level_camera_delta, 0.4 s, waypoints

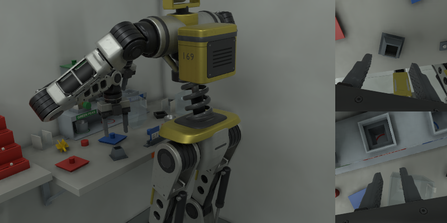R -233 426 1596, -25 94 24, 69 0 72, 30. L -212 504 1268, 1 100 0, 89 -1 45, 64. Base. Camera 610, -1 32 95, 100 4 0

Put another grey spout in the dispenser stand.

R500500500 L500516500500500500505 B500500500
